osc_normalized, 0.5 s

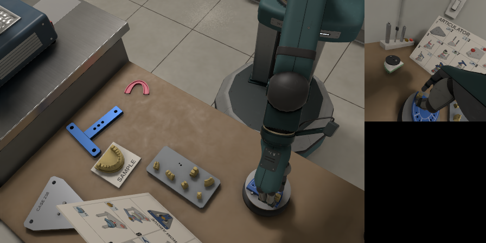R 712 104 83, 3 24 -97, 98 -19 -2, 10, tips 15 29 124, 16 65 126, 6 43 73. Camera 987 71 797, -45 -27 -85, -39 92 -9

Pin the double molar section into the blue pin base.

[0.064, -0.436, 0.109, -0.026, -0.011, -0.139, 0.79, 0.000, 0.000, 0.000, 0.000, 0.000, 0.000, 0.000, 0.003, 0.006]
